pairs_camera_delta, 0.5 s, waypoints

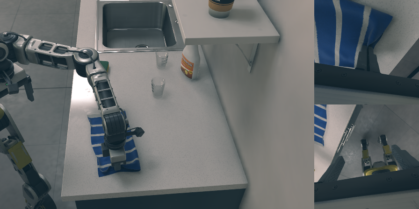R -421 8 1029, -4 72 69, -63 52 -58, 110. L -137 209 1204, -4 72 69, 25 68 -69, 2. Camera 1915, 4 -72 -69

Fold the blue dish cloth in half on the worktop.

R: position x=+0 y=+0 z=+0 | L: position x=-5 y=-52 z=-16 grip=-2
